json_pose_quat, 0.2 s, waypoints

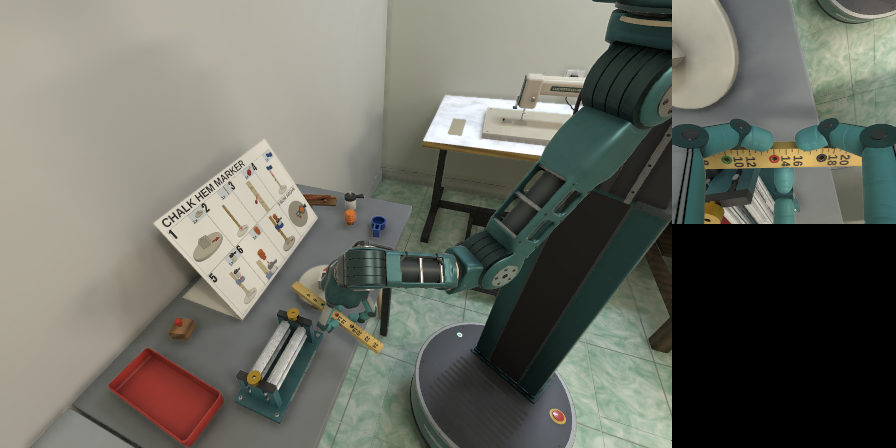R 477 -216 842, 9 -5 -100, 30 95 -2, 26, tips 0 -20 135, 18 10 136, -21 12 136. Base. Camera 716 137 1462, -44 -64 -63, -80 60 -5
{"arm": {"position": [0.477, -0.216, 0.842], "rotation": [0.046, 0.152, 0.987, -0.018], "gripper": 0.026, "thumb": [0.000, -0.020, 0.135], "index": [0.018, 0.010, 0.136], "middle": [-0.021, 0.012, 0.136]}, "base": [0.000, 0.000, 0.000]}

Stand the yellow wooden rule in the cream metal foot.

{"arm": {"position": [0.473, -0.220, 0.858], "rotation": [0.093, 0.220, 0.971, -0.031], "gripper": 0.011, "thumb": [0.000, -0.019, 0.135], "index": [0.016, 0.010, 0.134], "middle": [-0.017, 0.008, 0.134]}}
